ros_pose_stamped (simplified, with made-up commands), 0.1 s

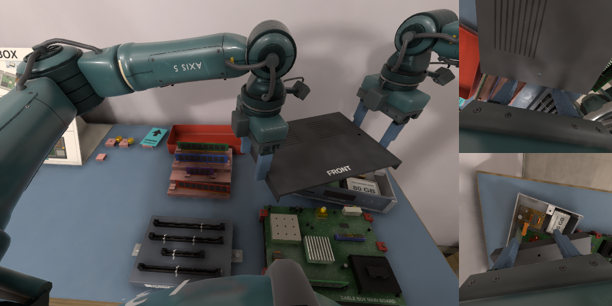R 556 -206 134, 1 -2 -100, -86 -51 0, 70. L 410 41 135, -2 4 -100, -86 -51 0, 70. Base. Camera 110 17 439, 70 17 -69, 23 -97 0
right_pose: {position: {x: 0.5557, y: -0.2063, z: 0.1339}, orientation: {x: 0.868, y: -0.496, z: 0.007, w: 0.006}}
right_gripper: {position: 0.0705}
left_pose: {position: {x: 0.4096, y: 0.0411, z: 0.1348}, orientation: {x: -0.868, y: 0.496, z: 0.016, w: 0.011}}
left_gripper: {position: 0.0696}
base: {forward: 0.0000, left: 0.0000, turn_left: 0.000}

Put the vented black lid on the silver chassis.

right_pose: {position: {x: 0.5507, y: -0.1944, z: 0.1360}, orientation: {x: 0.873, y: -0.487, z: -0.001, w: 0.001}}
right_gripper: {position: 0.0704}
left_pose: {position: {x: 0.4133, y: 0.0360, z: 0.1379}, orientation: {x: -0.871, y: 0.491, z: 0.004, w: 0.002}}
left_gripper: {position: 0.0695}
base: {forward: 0.0001, left: -0.0012, turn_left: -0.006}
